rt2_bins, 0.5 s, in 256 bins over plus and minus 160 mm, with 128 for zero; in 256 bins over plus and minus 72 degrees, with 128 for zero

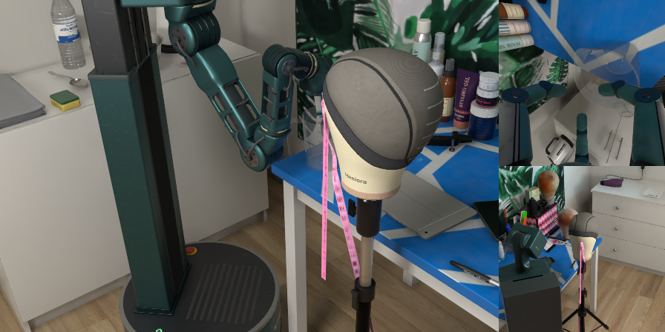R 406 15 189, 14 56 -82, -85 -36 -39, 57, tips 0 -36 142, 32 19 145, -32 19 144. Camera 480 -1400 833, -17 84 -51, 98 16 -6

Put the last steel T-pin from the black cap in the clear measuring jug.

0 120 97 182 136 124 126 136 128 125 131 130 129 130 127 129 130
